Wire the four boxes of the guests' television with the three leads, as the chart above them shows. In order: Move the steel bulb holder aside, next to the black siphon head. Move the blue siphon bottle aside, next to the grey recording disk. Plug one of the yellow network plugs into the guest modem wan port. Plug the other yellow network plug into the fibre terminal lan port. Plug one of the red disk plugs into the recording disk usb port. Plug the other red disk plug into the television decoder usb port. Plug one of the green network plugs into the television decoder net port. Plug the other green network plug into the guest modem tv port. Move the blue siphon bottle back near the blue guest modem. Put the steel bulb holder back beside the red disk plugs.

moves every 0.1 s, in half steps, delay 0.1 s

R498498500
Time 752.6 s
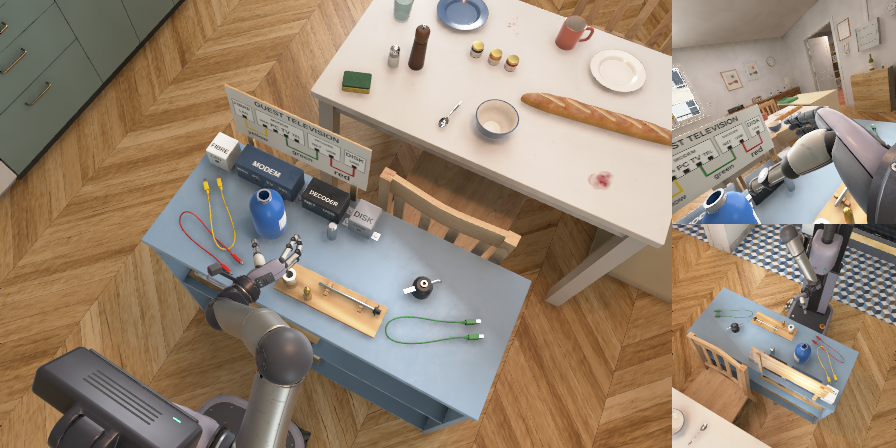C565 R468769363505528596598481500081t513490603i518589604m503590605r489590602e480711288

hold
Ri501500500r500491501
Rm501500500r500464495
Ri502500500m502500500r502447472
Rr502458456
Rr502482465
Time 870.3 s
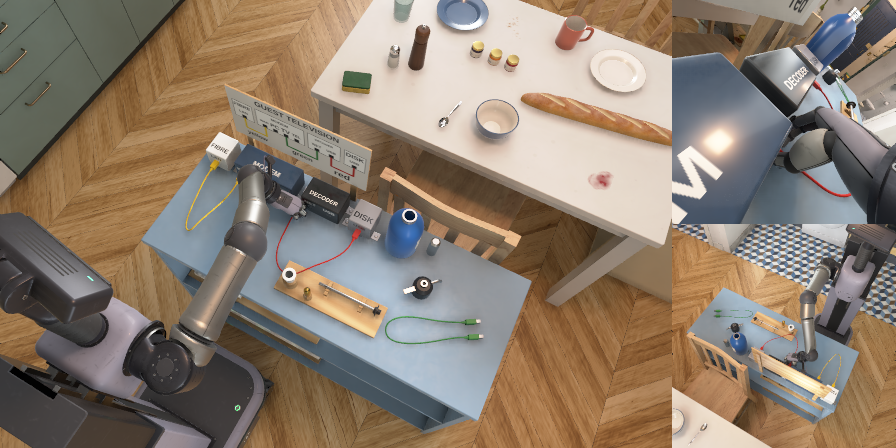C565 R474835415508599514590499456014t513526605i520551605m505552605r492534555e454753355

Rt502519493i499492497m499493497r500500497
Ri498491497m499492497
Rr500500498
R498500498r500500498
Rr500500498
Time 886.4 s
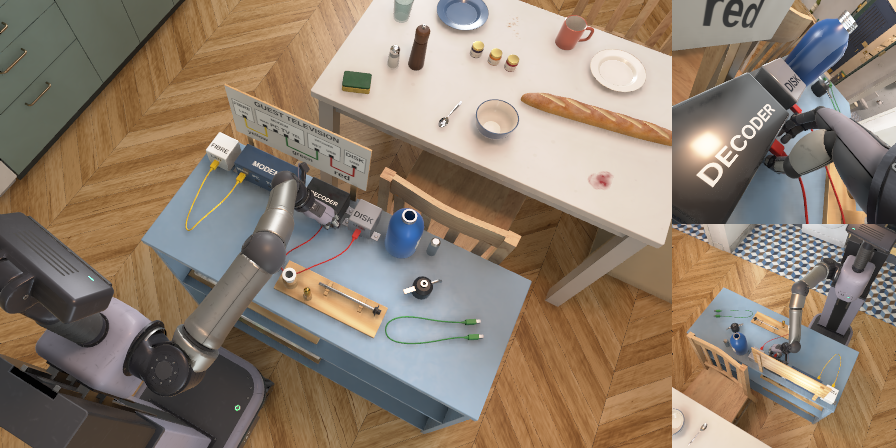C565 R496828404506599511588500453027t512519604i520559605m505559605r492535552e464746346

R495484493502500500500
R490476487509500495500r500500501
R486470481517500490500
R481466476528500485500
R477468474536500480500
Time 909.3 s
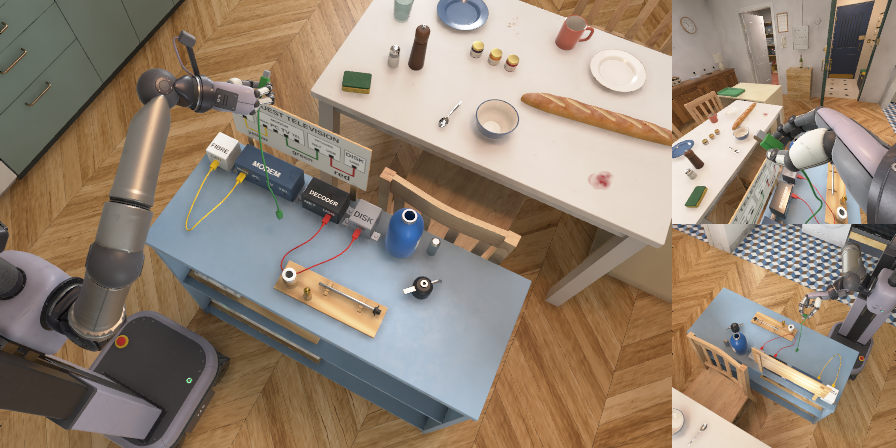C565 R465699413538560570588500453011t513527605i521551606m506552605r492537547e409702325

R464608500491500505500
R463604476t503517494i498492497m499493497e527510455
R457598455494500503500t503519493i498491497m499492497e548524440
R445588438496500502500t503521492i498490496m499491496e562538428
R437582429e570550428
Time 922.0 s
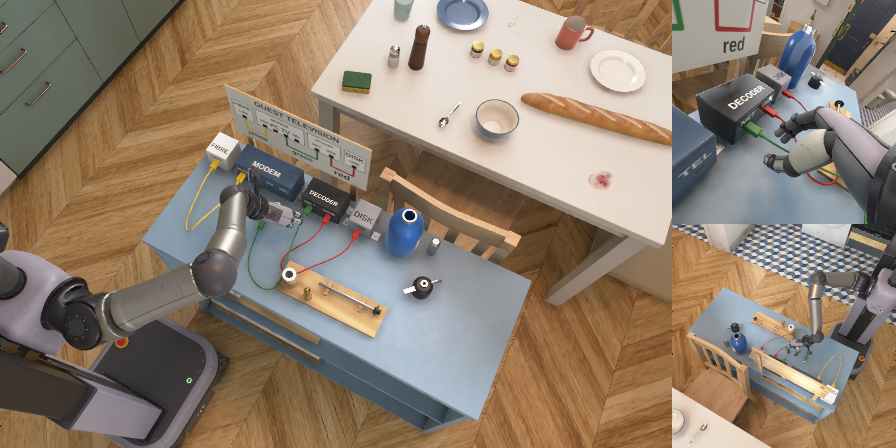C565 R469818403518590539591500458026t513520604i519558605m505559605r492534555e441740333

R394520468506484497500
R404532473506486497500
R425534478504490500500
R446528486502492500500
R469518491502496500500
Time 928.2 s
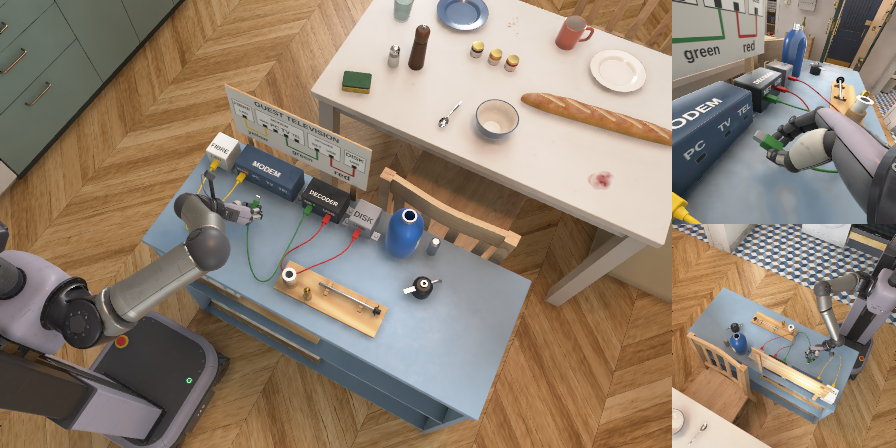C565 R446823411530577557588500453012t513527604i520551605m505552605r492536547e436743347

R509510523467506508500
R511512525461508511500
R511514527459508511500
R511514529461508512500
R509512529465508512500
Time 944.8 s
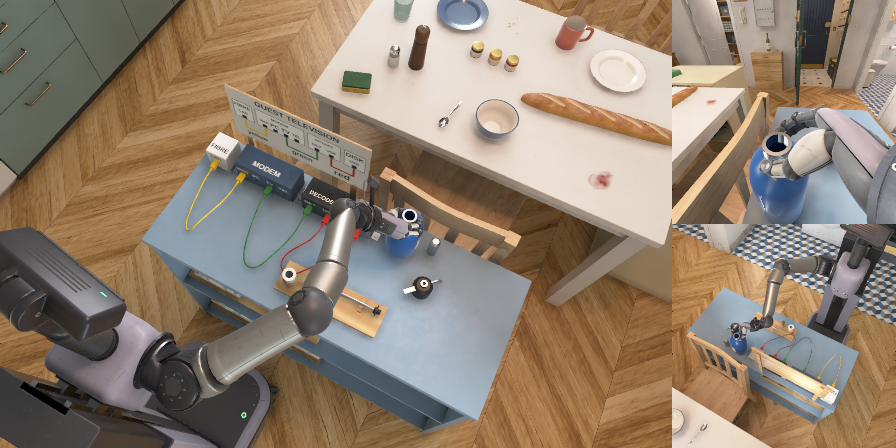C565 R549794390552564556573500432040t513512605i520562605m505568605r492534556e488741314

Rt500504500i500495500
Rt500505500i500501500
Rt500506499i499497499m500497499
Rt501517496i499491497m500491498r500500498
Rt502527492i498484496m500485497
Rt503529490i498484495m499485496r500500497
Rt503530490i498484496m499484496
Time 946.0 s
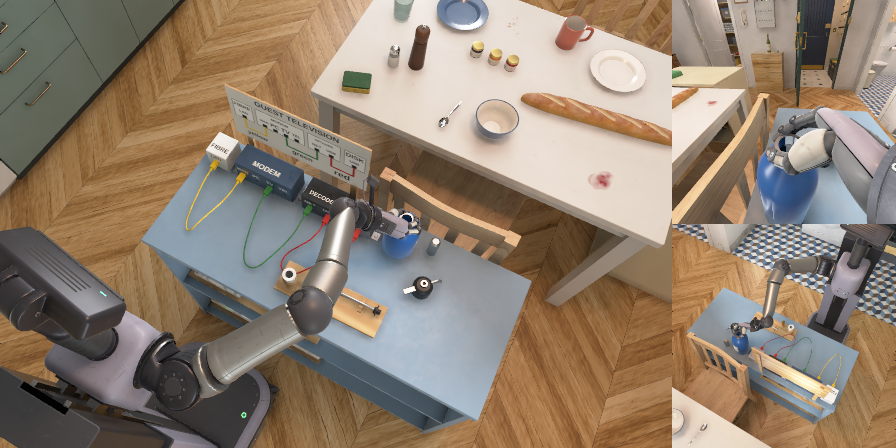C565 R549793390553564556573499432014t516527602i519548603m507561604r491535550e488741315

Rt499511497i499497499m499493498
Rt500500499i500501500m500501500r500499501
Rt500499500i500502500m500502500
Rt500498500i500503500m500503500
Rt499497500i500504500m500504500
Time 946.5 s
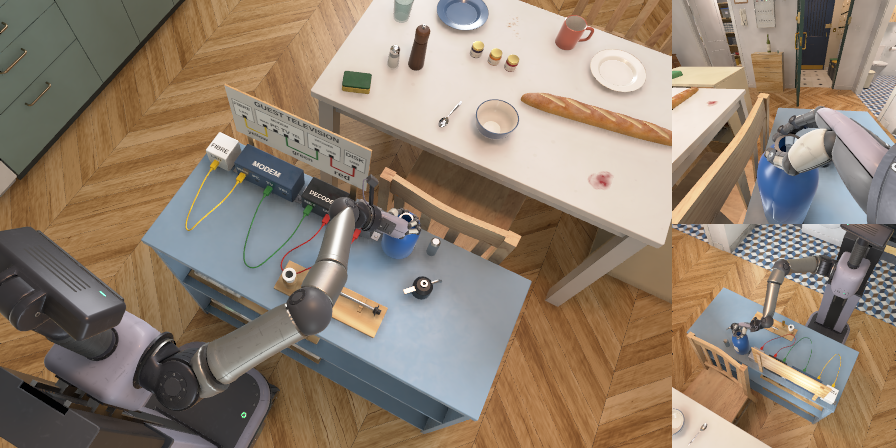C565 R549794390553564556573499432017t517525603i519549604m507561605r491536549e488741315

Rt498491500i500513501m500508500r500500502
Rt497483501i500519502m499515500r500499504
Rt496482500m499510500
Rt496485499i500509500m499502500r500499503
Rt498495500i501504500m499496500
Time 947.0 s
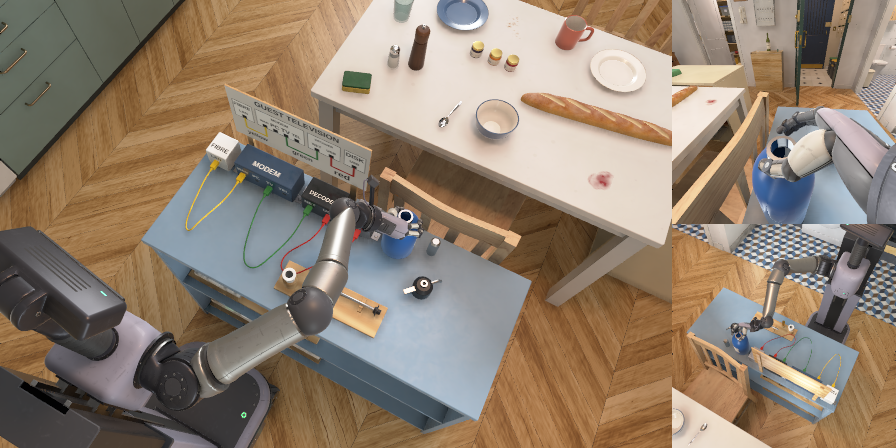C565 R549794390552564556573500432050t514509604i519567606m506575605r491535553e488741315

R496496498t500502501
R496498496r500500501
R493498495
R493498495t500502500
R493496495
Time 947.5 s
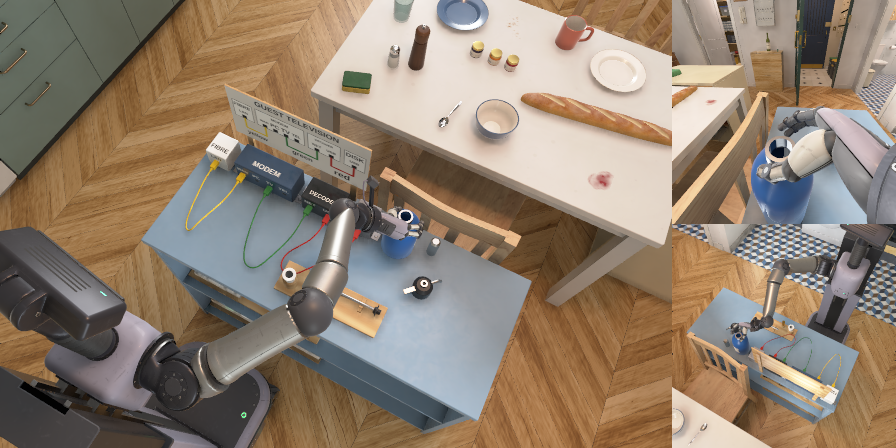C565 R549794389552564556573500432053t513506605i520571605m505572605r491534555e488741314

hold
hold
hold
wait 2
R488500497
R479500496
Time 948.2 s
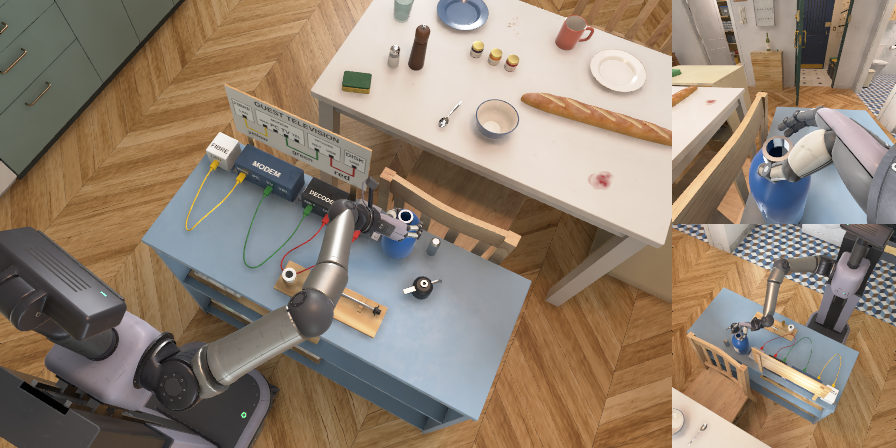C565 R548794389552564556573500432052t513507604i520571605m505572605r491534555e488740313

hold
R486498498
R494498499500498500500
hold
hold
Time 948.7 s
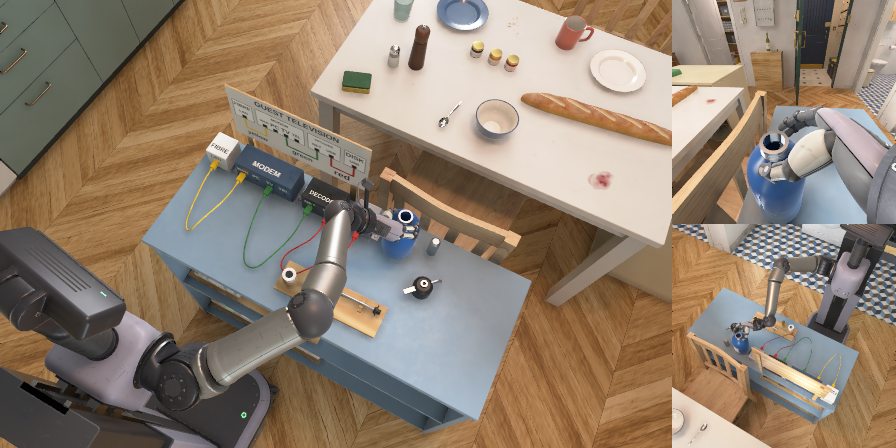C565 R546794388552564556573500432052t513507604i520571605m505572605r491534555e488740313

Rt500504500i500496500m500496500
Rt500505500m500495500
Rt500505500i500495500m500495500
Rt500504500i500495500m500498500
Rt500504500i500495500m500501500
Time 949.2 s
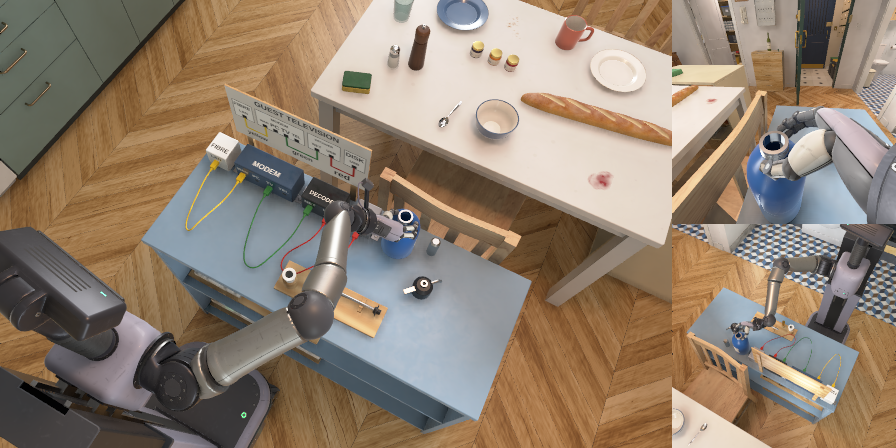C565 R546794388552564556574500432043t513512604i520566606m505568605r491534555e488740312

Rt500504500i500494500
Rt500499500i500494500
Ri500494500
Rt500505499i499497499m500498500
Rt501516497i499493498m500493499r500500498
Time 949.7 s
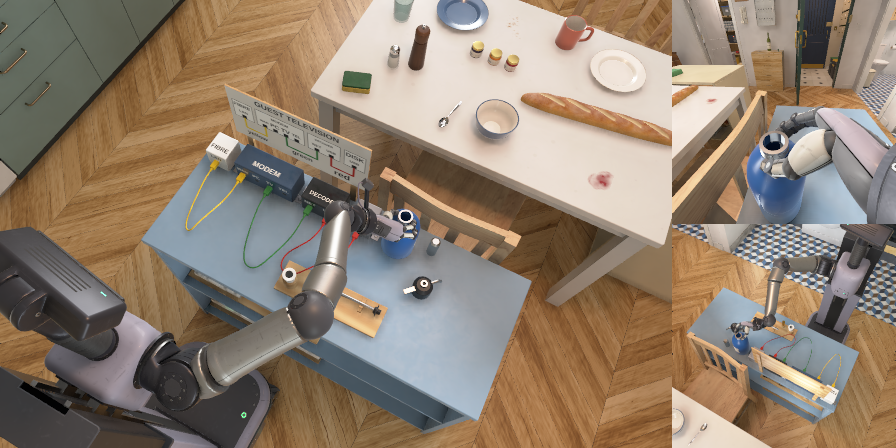C565 R546794388552564556574500432039t513512605i520559606m505569605r491534555e488740312

Rt501519497i499492498m500492499
Rt501519496i499491497m500491498r500500498
Rt502521495i498489497m499490498r500500498
Rt502523493i498487496m499488497r500500498
Rt503526492i498486496m499487497r500500498
Rt503529491i499484496m499486497r500500498
Rm499486496r500500498
R498496498r500501498
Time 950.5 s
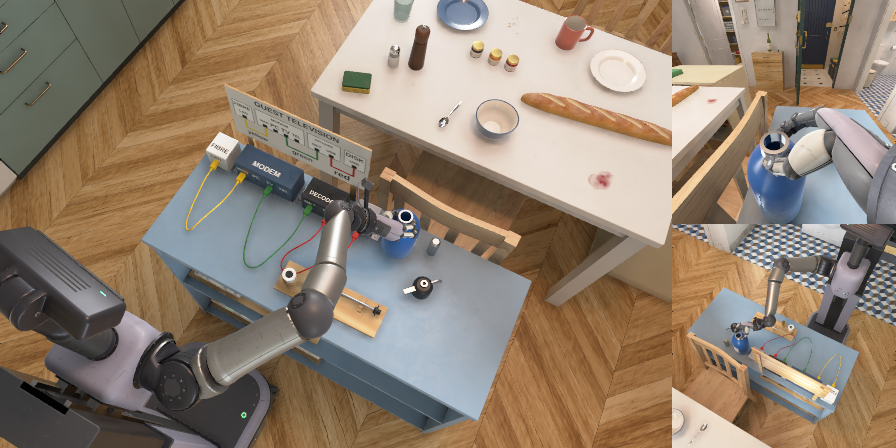C565 R546794388552564556574500432034t513516604i520559605m506567605r491534551e488740313

R498494500r500501498
R498486500
R498476500m498488497r500501498
R498462498
R498450498t507529490i497484494m499491498
R493442493
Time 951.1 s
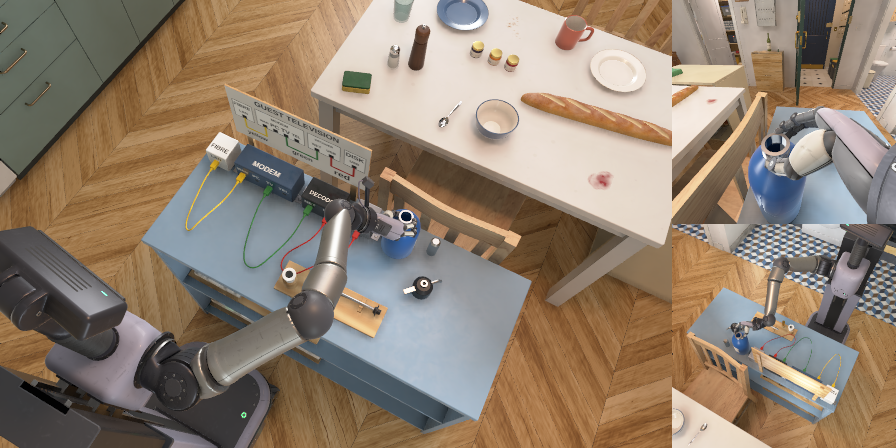C565 R546792388552565556574500432030t509518604i521560606m505561603r491536547e488739312

R488438487t509527491i497482494m500494499e501480474
R481438476e504480463
R478444466
R470454453502502500500
R463466444
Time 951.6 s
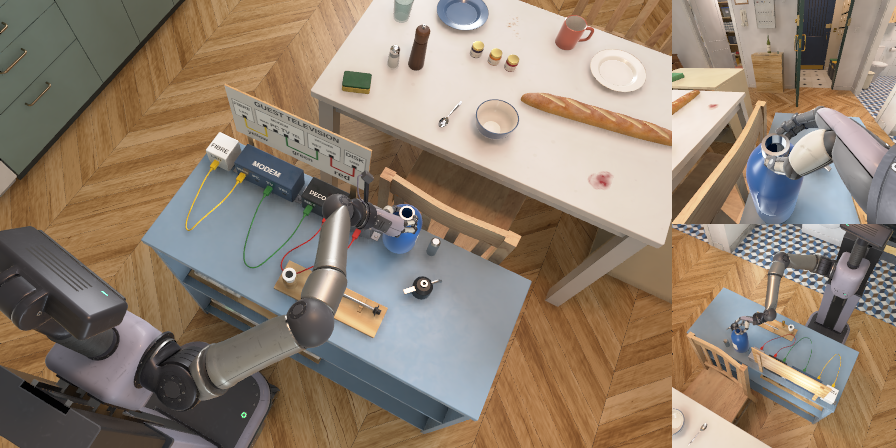C565 R545782386552565556574500432030t511519604i519561605m505561603r491536547e488735307

R453476439
R443486440
R434490447
R425494458
R419494475
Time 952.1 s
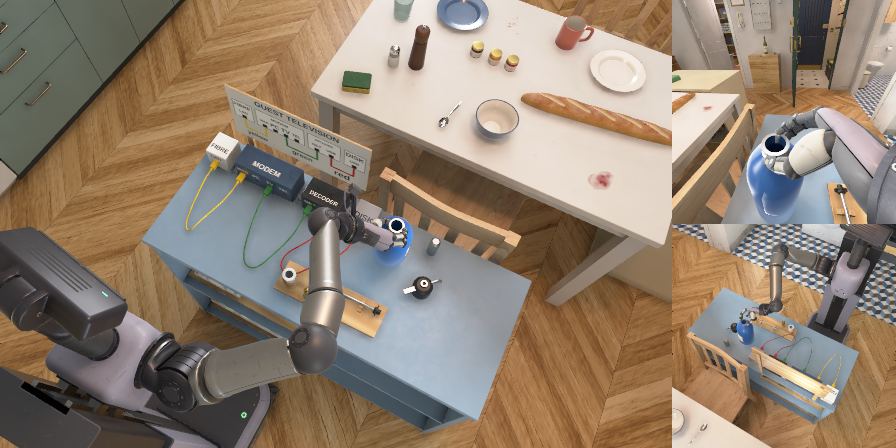C565 R536778375552564556573501432030t511519604i519561605m505561604r491536547e490732294

R412496490
R406496507
R404496519
R403496529
R403496533
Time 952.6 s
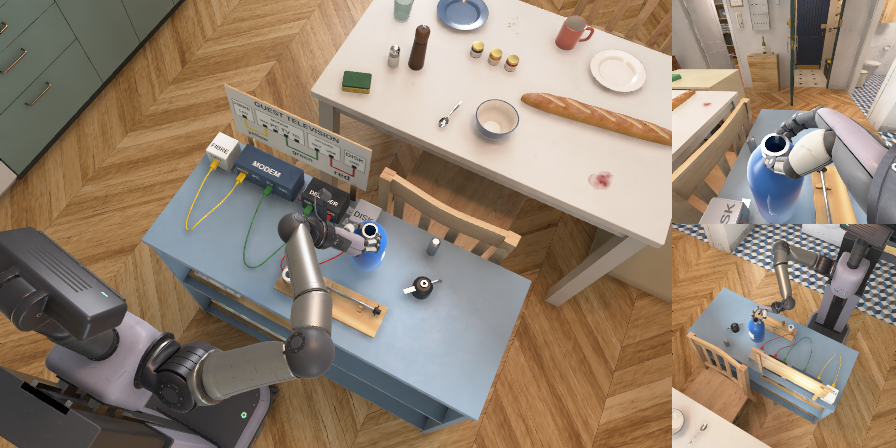C565 R520778373552564556573501432030t511519604i519561605m505561604r491536547e488729294

R404496539
R406498541
R406498545e470490572
R406498545
R406498545
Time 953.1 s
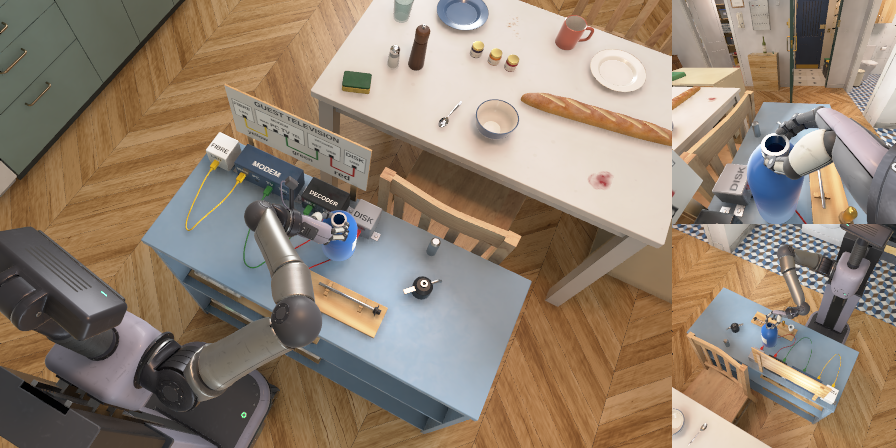C565 R501778381552564556573500432030t511519604i519561605m505561604r491536547e482725307

R408498545
R407496547e446488571
R407496547t507527491i499480494m499495499e434480570
R407496547e431484566
R408496545e431488562
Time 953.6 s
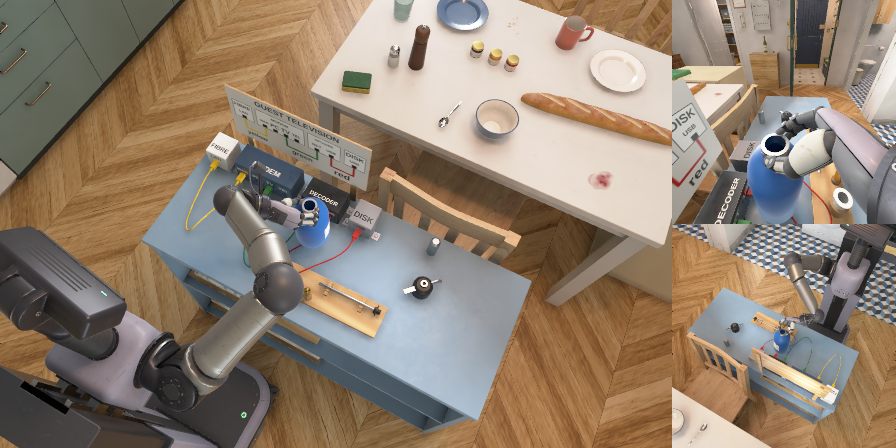C565 R484779390552564556573500432030t511519604i519561605m505561604r491536547e473723322

R412498542e428488557
R420498537e429490550
R429498532e439494543
R441496527
R452496522
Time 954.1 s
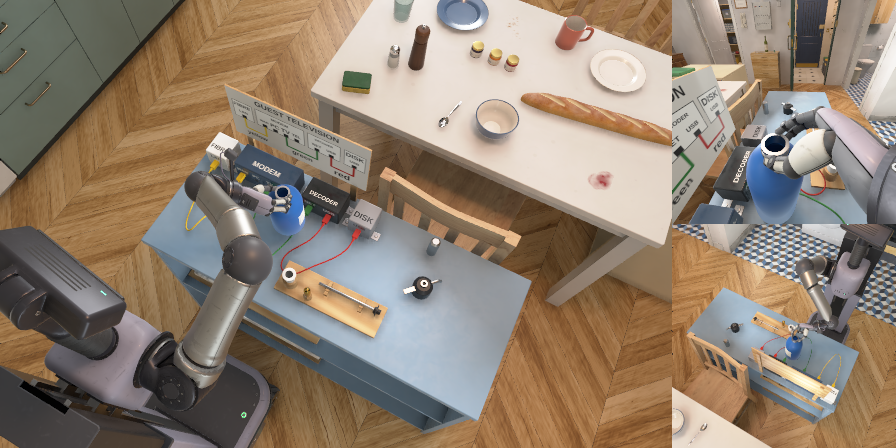C565 R467779399552564556573500432030t512519604i520561606m504561604r491536547e459721333

R465494514
R477494509
hold
hold
hold
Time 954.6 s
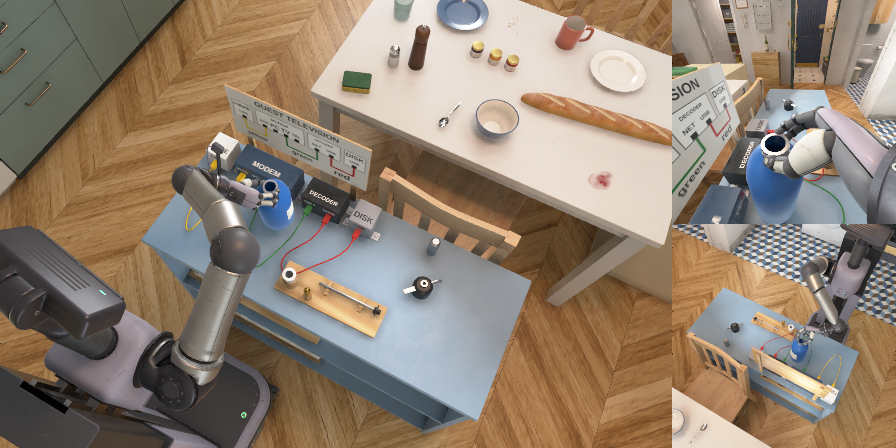C565 R461779402552564556573501432030t512519604i520561606m504561604r491536547e455721337

hold
R494504499
R492512499500498498500
R490526499
R490538499
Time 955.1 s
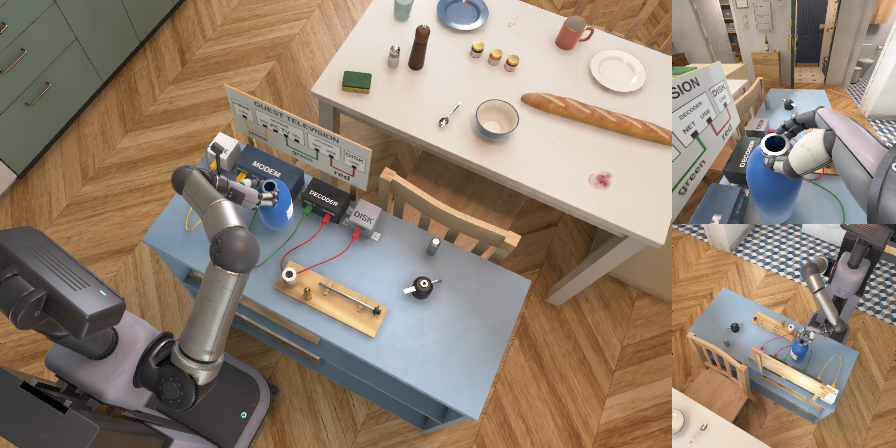C565 R461780403552564556573500432030t512519604i520561606m504561604r491536547e454722337

R492546499
R494550499
R496544498
R496536498
R498524498m500496500
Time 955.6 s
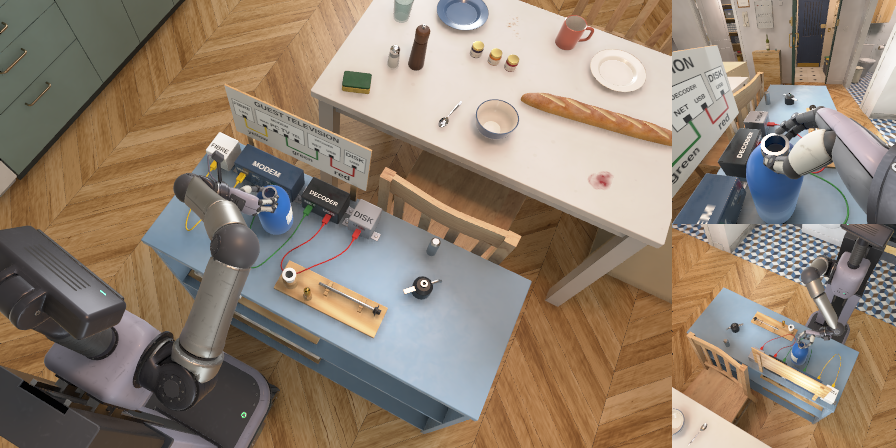C565 R460789403552564556574500432030t512519604i520561606m504561604r491536547e453726341

R498514496
R498506496
hold
hold
hold
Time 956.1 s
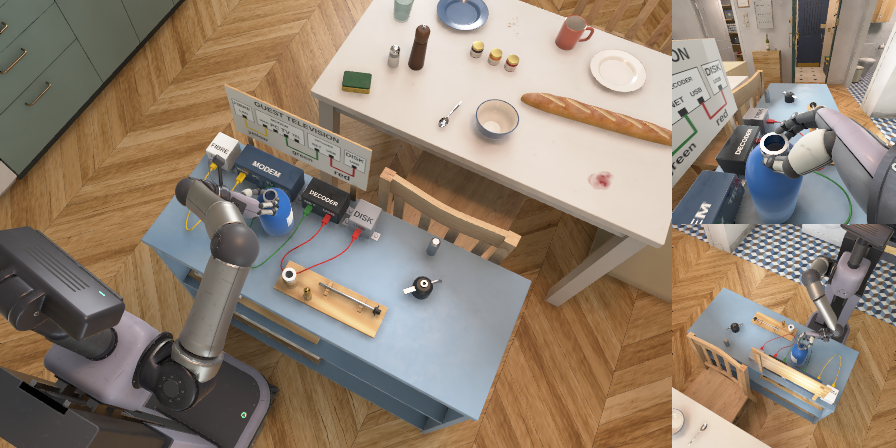C565 R460792403552564557574500432030t514519604i521561606m505561604r491536547e453728342

R498506500t502514497i498490498m499498500
Rt499500500i499500500m499500500
Rt500499500i500501500m500501500
Rt500498500i500503500m500503500
Rt500497500i500504500m500504500
Rt500491500i500508500m500508501r500499502
Rt500486500i500511500m500512501r500499504
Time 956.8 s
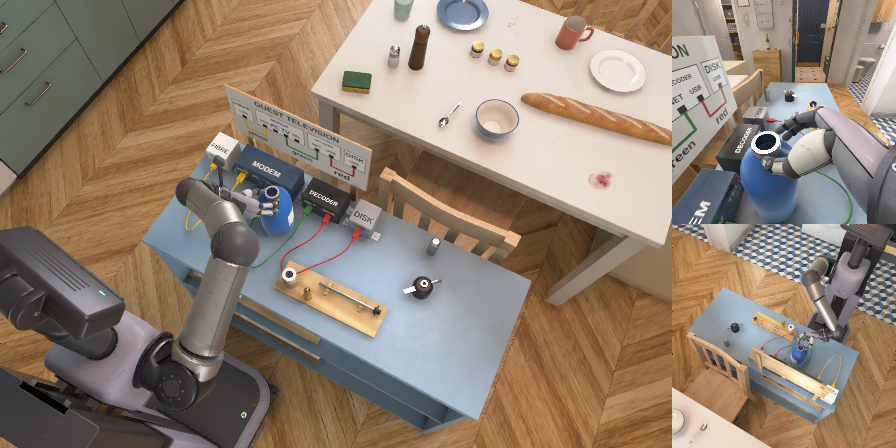C565 R459793403552564557574500432037t513515604i520564606m505564604r491536547e453728342

Rt500490500m500509501r500499504
Rm500504500r500499505
Rr500499504
R498494498t499500500r500499503
R498488496r500500502
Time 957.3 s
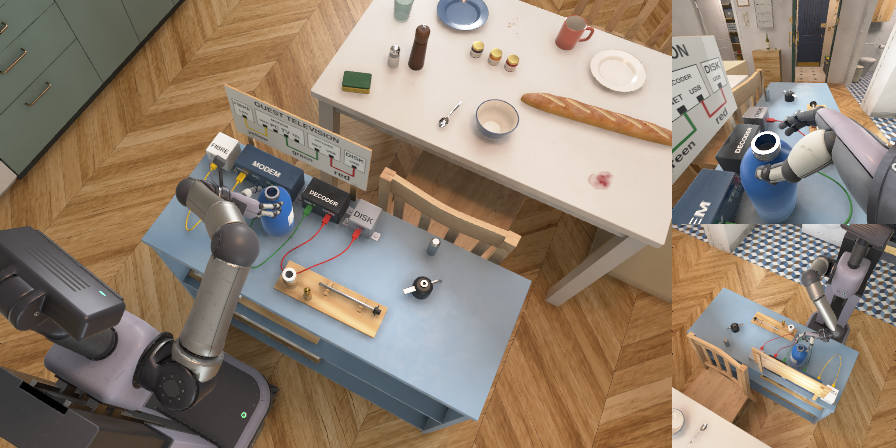C565 R460793403552564557574500432059t513503604i520575606m505575605r491534553e453728342

R493480493
R491470491
R484462484
R475456475e481460478
R470458467e475454475
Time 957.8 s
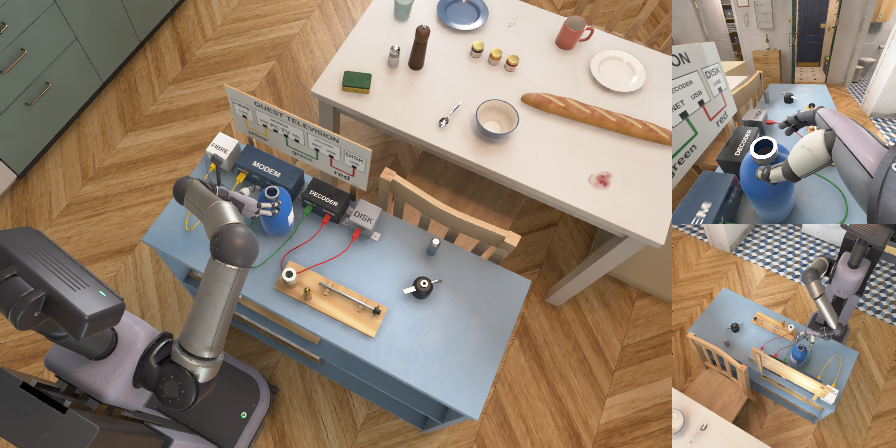C565 R458789402552564557574500432059t512503604i520575606m505575605r491534555e453726341

R470464467
R477474474
R486484485
hold
hold
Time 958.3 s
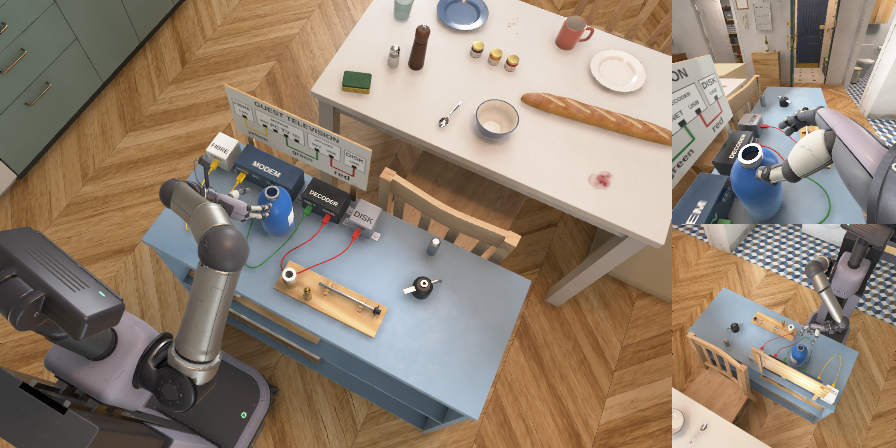C565 R454783397552564557574500433059t512503604i520575606m505575605r491534555e450719337

hold
R514502496m500501500
R532508494500498500500
R563516487500494500500
R590522482498492500500
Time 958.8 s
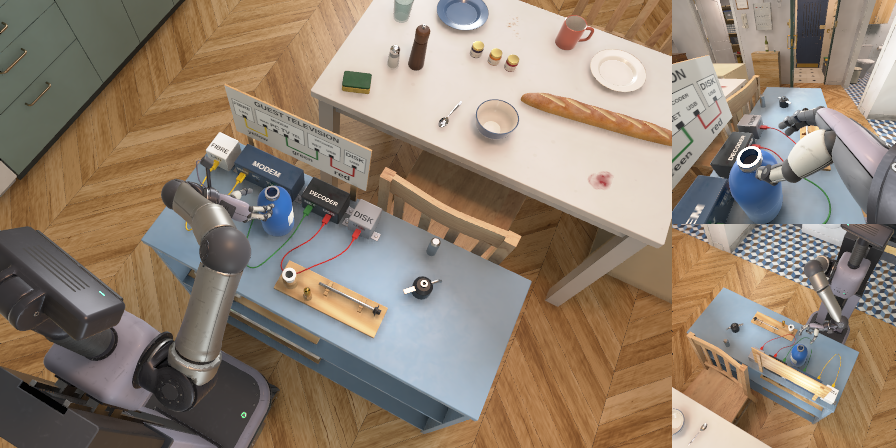C565 R456783396552564557574500433060t512503604i520575606m505575605r491534555e451719336

R614526477498490502500
R626530476498490502500
R630532475498488502500
R630532473498488500500
R632532473498488500500
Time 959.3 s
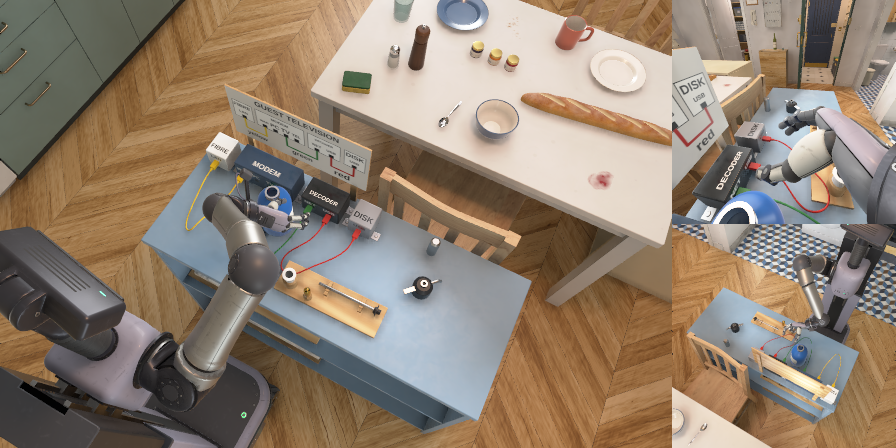C565 R479789392547565560579500438060t512503604i520575606m505576605r491534555e464719328

R632532473498488500500
R632532473498488500500
R632532473500488500500
R632532473500490500500
R630532473498490500500
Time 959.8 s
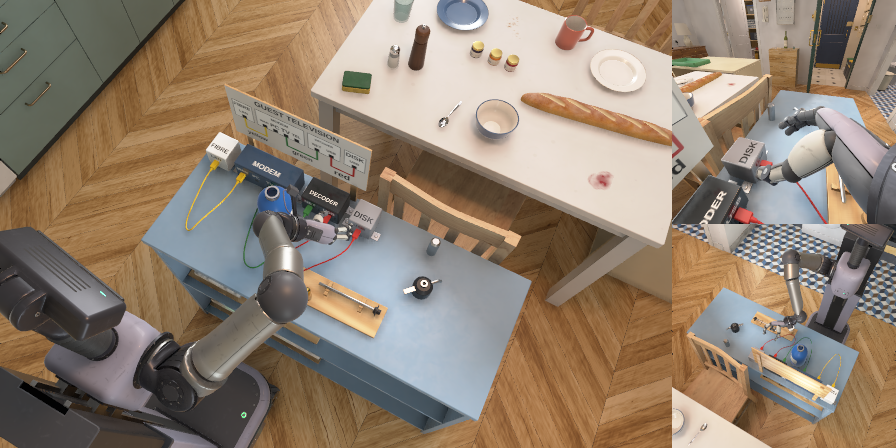C565 R506796387541566563584500445060t512503604i520575606m505576605r491534555e477723316

R628530473498490500500
R626530476498488500500
R620528476498488500500
R616528477498490500500
R612526477498490500500
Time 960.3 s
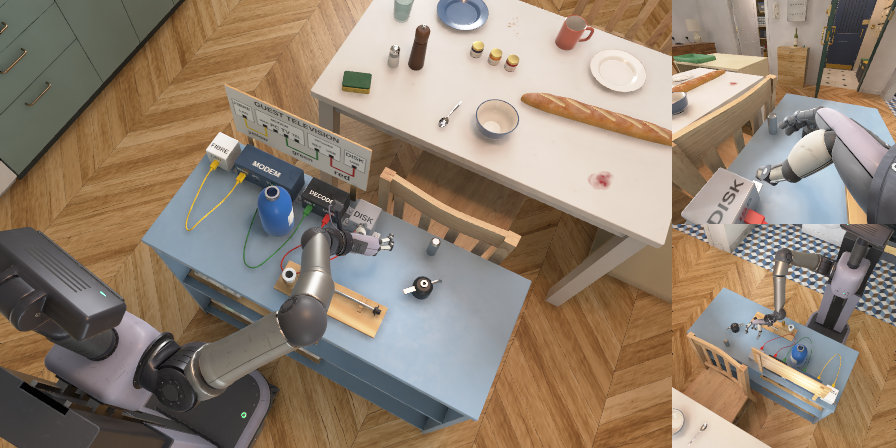C565 R531802383536567565587500452060t512503604i520575606m505576605r491534555e485729307

R610526477500490500500
R610526477500490500500
R610524477500490500500
R606524480498492500500
R598522481498492500500
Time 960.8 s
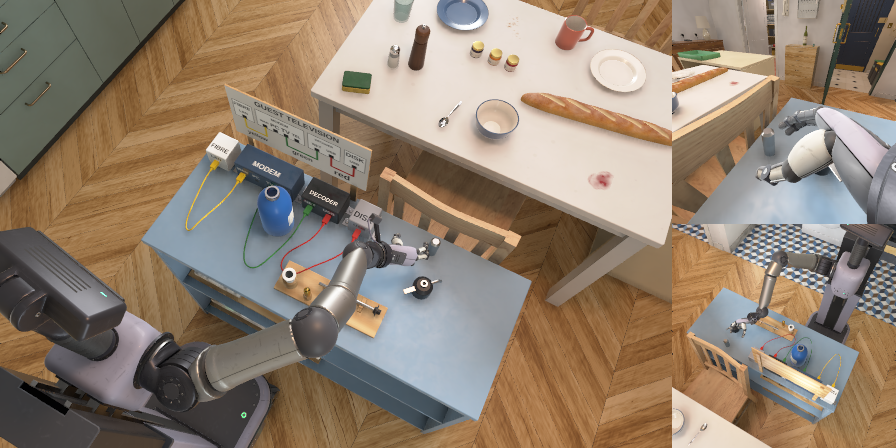C565 R553808378531568567591500458060t512503604i520575606m505576605r491534555e490737304

R581518485500494500500
R559512487500494500500
R533504492
hold
hold
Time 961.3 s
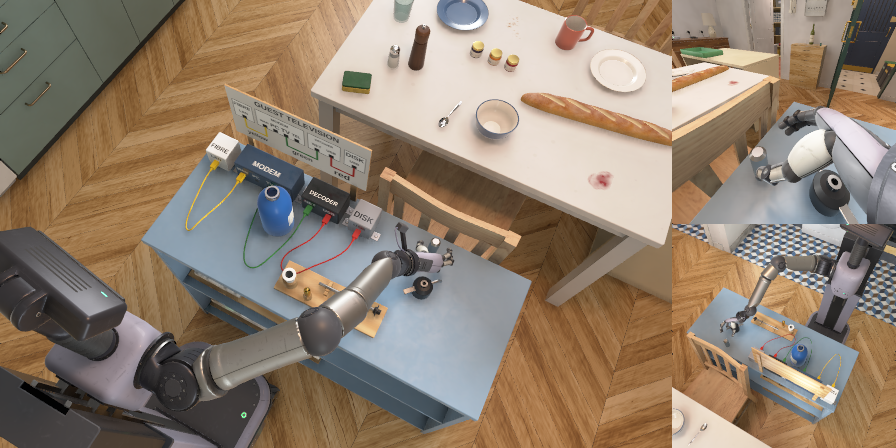C565 R567811376528568567592500461060t512503604i520575606m505576605r491534555e492743306

R498498500
hold
hold
R498498500
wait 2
R501508508t500504500i500498499m500496500
R504520516t500505500i500497499m500495500
R507536527i500496500
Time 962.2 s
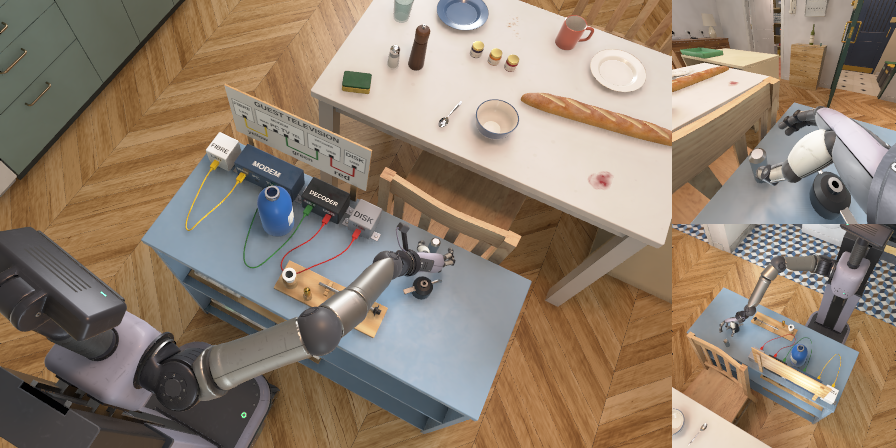C565 R568812376528568567592500461058t512504604i520574606m505575605r491534555e492744306

R510548533t500505500i499498500
R508550531t501500500
R505548526t500499500
R502536518t500499500
R501526512
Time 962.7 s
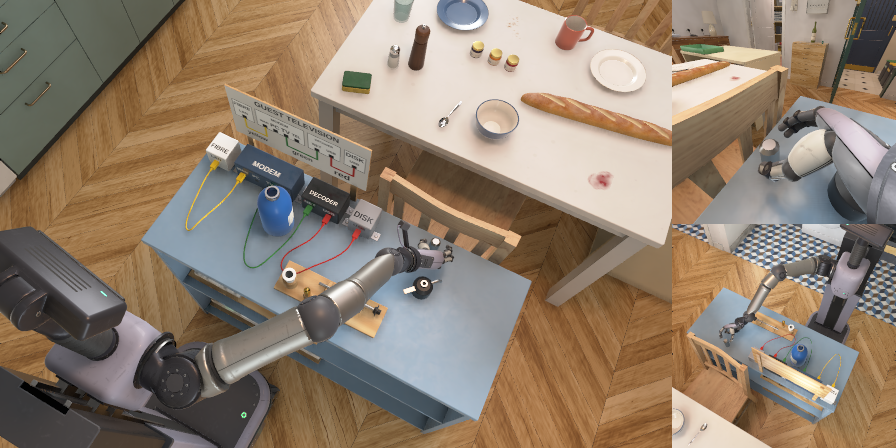C565 R570820381528568567592500461050t513508604i519571605m505571605r491534555e491753314

R501514506
hold
hold
Rt500504500i501495500m500496500
Rt500505500m500495500
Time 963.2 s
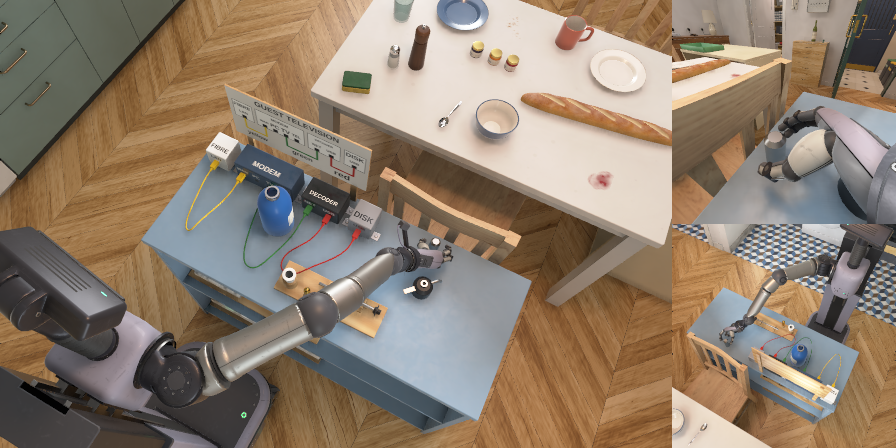C565 R570824383528568567592500461050t513508604i519571605m505571605r491534555e491756317

Rt500505500i500495500m500495500
Rt500504500i500495500m500495500
Rt500504500i500495500m500495500
Rt500504500i500496500m500495500
Rt500504500i500496500m500495500
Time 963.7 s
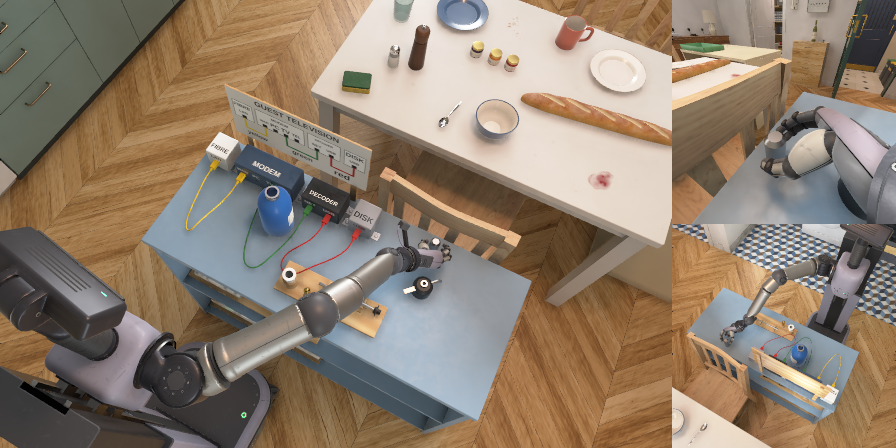C565 R570824383528568567592500461036t513514605i520563605m505563605r491534555e491757317

Rt500504500i500496500m500495500
Rt500504500i500496500m500495500
Rt500505500i500496500m500495500
Rt500505500i500496500m500495500
Rt499500500i500496500m500501500
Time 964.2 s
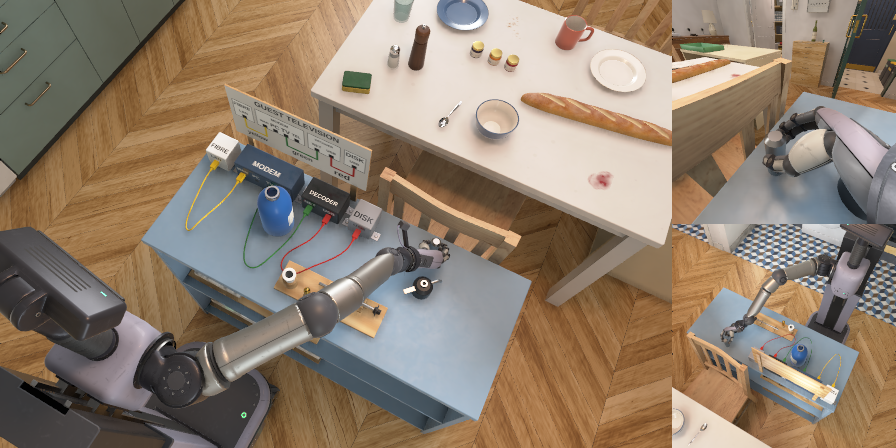C565 R570824383528568567592500461025t513519605i520557605m505556605r491534555e491756317

Rt500505499i500499500m500498499
Rt500510497i499498499m500496498r500500498
Rt501514497i499496499m500494498
Rt501512497r500500497
Ri499494499m500493498
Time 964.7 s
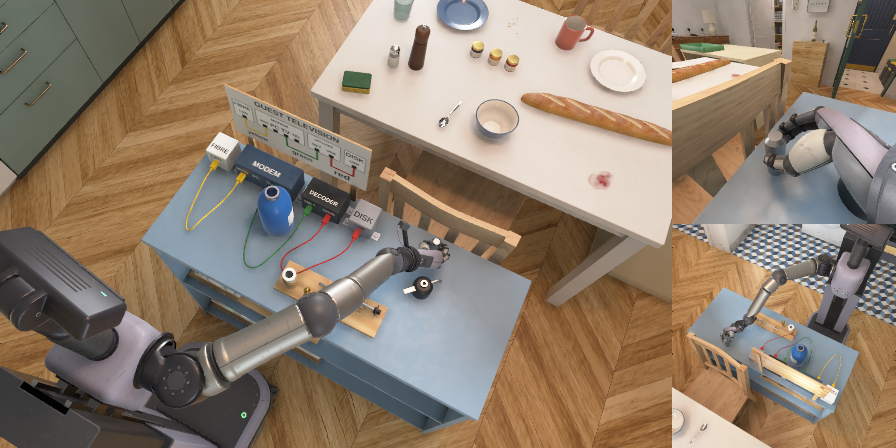C565 R570824383528568567592500461023t513521604i520556605m505556605r491534554e491756317

Ri499494498r500500498
Rr500500498
hold
Rt501512497m500494498r500500498
hold
Rr500501498
R498494500
